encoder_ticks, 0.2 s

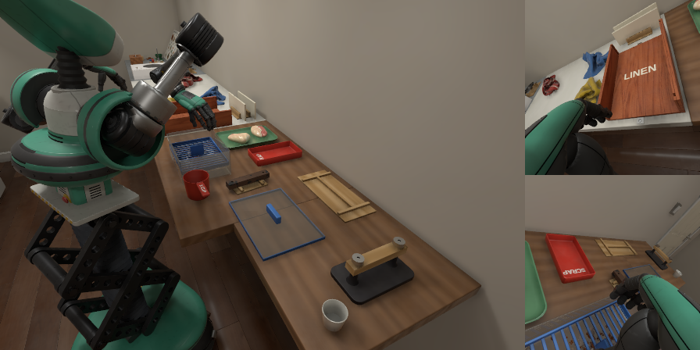R joints 140 13 -119 113 -73 104 -14, 402 -95 154, 14 -11 -98, 14 -98 13, 73, tips 15 3 124, 21 92 126, 4 91 125, -13 91 122, -28 90 109. L joints -13 62 60 135 79 -100 20, 345 392 202, 0 0 -100, -100 0 0, 96, tips 15 12 123, 21 -106 124, 4 -106 125, -13 -107 122, -28 -104 102. Torso joints 240. Base. Camera -291 -859 560, 69 49 -53, 58 -81 0
3645,2201,695,3336,1223,3230,1888,73,15,3,124,21,92,126,4,91,125,-13,91,122,-28,90,109,1905,2754,2730,3585,2951,907,2278,96,15,12,123,21,-106,124,4,-106,125,-13,-107,122,-28,-104,102,240,0,0,2048

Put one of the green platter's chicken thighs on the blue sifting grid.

3647,2243,693,3341,1114,3181,1678,96,15,-13,122,21,103,125,4,106,125,-13,104,121,-28,102,104,1903,2753,2728,3585,2948,909,2277,96,15,12,123,21,-106,124,4,-106,125,-13,-107,122,-28,-104,102,242,0,0,2048
